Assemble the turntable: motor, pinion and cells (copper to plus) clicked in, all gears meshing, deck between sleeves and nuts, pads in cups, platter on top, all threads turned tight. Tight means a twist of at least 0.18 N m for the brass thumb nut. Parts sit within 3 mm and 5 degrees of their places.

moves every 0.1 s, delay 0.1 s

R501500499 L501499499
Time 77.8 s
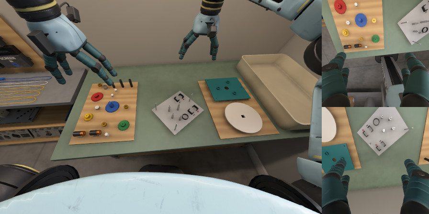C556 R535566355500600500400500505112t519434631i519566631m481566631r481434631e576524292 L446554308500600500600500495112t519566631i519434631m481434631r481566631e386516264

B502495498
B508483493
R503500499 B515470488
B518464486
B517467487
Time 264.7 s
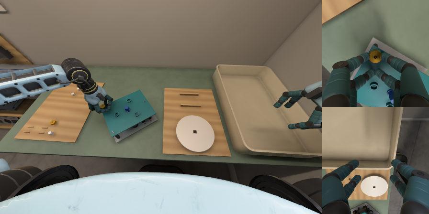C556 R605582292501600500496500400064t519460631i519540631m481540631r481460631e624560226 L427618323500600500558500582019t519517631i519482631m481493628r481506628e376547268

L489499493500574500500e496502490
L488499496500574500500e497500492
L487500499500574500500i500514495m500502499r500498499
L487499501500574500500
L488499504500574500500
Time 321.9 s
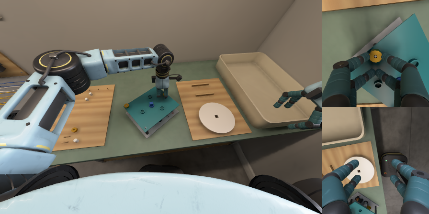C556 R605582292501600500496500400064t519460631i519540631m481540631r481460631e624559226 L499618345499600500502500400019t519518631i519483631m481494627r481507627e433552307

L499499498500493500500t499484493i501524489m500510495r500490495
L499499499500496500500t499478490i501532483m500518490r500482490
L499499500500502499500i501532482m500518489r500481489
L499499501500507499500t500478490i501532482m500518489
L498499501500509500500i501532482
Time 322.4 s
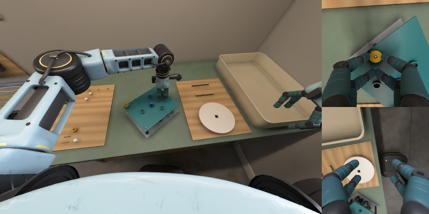C556 R605582292501600500496500400064t519460631i519540631m481540631r481460631e624559226 L499618345500600500505500400018t519517631i519483631m481495626r481505626e433552307

L499499501500508500500i501532482
L499499500t499478490i501532482
Li501532482
Li502532482
Li502532482
Lt499483493i501525488m500514492r500487492
Lt500494498i501509497m500505498r500495498
Lt500501500i500499500m500499500r500501500
Lt500503500i500497500m500497500r500503500
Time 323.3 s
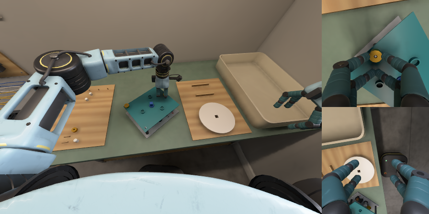C556 R605582292501600500496500400064t519460631i519540631m481540631r481460631e624559226 L499618345499600500498500400020t520518631i519482631m481494627r481506627e433552307

Lt500505500i500495500m500495500r500505500
L499499499t499505500i500495500m500489502r500510502
Lm500488503r500512503
Lt499501500i500498500m500489503r500511503
Lt499499500m500492502r500508502
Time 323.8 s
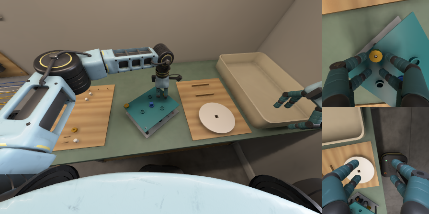C556 R605582292501600500496500400064t519460631i519540631m481540631r481460631e624559226 L499617345500600500497500400032t519525631i519477631m481483629r481517629e433552307

L499499499r500505502
L499497499m500497501
L497489498501498500500
L493480496501495500500t500502500i500499500m500498501r500502500
L482475490500486500500
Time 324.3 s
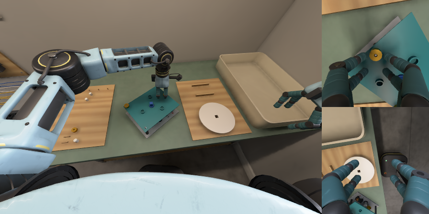C556 R605582292501600500496500400064t519460631i519540631m481540631r481460631e624559226 L498616345500600500498500400031t518523631i519476631m481477631r481524631e433551307

L468475483500475500500m500498500
L453480475500461500500m500499500
L441486469500450500500
L435493465499444500500
L434499464499441500500
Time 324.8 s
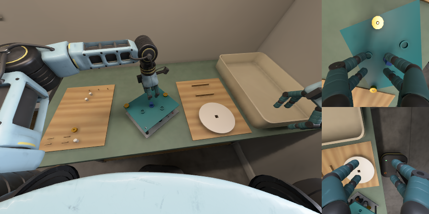C556 R605582292501600500496500400064t519460631i519540631m481540631r481460631e624559226 L482607337500600501546501411034t518525631i519475631m481475631r481525631e416546303

L435503465499440500500e441499464
L436506467499440500500e445499459
L437508468499441500500
L437510470499441500500
L437511471499441500500
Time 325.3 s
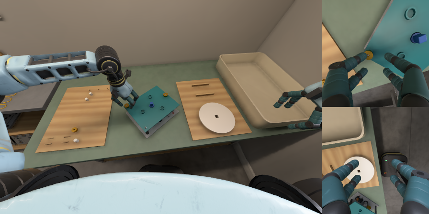C556 R605582292501600500496500400064t519460631i519540631m481540631r481460631e624559226 L455609323500600501598500478034t518525631i519475631m481475631r481525631e390545287

L438513473499441501500
L438514475499441501500
L438515477499441501500
L437516478499442500500
L436517479499442500500
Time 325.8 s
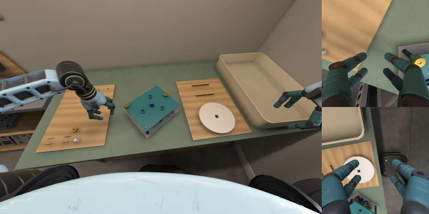C556 R605582292501600500496500400064t519460631i519540631m481540631r481460631e624559226 L428614313500600501579499561034t518525631i519475631m481475631r481525631e374551263

L434519480499442501500
L434520481499443501500
L437520482500446501500e500510452
L442520484500452501500e502510461
L455519488500463501500
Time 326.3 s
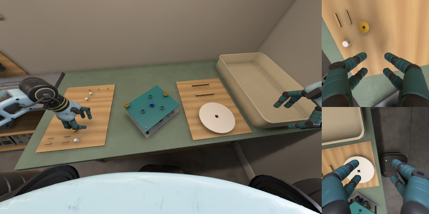C556 R605582292501600500496500400064t519460631i519540631m481540631r481460631e624559226 L401622306501600500508499600034t518525631i519475631m481475631r481525631e370556238

L468517491500474501500
L482511495500485501500
hold
hold
hold
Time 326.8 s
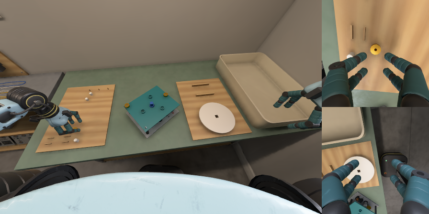C556 R605582293501600500496500400064t519460631i519540631m481540631r481460631e624559226 L390628303500600500477500597034t518525631i519475631m481475631r481525631e370558230

hold
hold
hold
L501500499
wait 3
L498503500500496500500
L497508500500493500500
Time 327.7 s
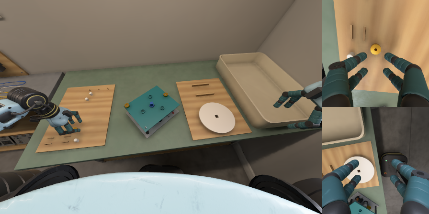C556 R605582293501600500496500400064t519460631i519540631m481540631r481460631e624559226 L391628303500600500477500597034t518525631i519475631m481475631r481525631e370558231

L497514500500493500500
L498517500i500501500m500501500
L499516500t500496499i500506498m500506498r500495499
L500512499t500496500i500505500m500505500r500496500
L500507499t500489500i500505500m500509500r500490500
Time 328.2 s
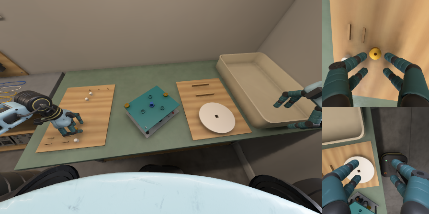C556 R605582293501600500496500400064t519460631i519540631m481540631r481460631e624559226 L390634303500600500470500596032t518525631i519477631m481477631r481524631e370558232

Li500504501m500503501r500496501
Lt500499500i500505500m500504500r500496500
Lt500499500i500503500m500501500r500499500
Lt500495498i500509497m500507498r500493498
Lt500489496i500514494m500512495r500488495
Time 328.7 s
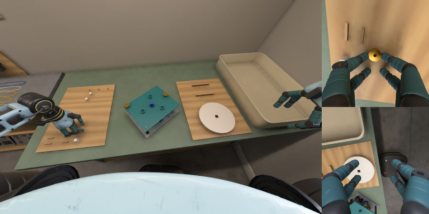C556 R605582293501600500496500400064t519460631i519540631m481540631r481460631e624559226 L390635303500600500470500596022t518519631i519480632m481483631r481517631e370558233

Lt500488495i500517493m500515494r500485494
L500498499t500489496r500490496
L503491499500499500500
L509484499500497500500t500489497i500517494m500505498r500495498
L525479500500493500500
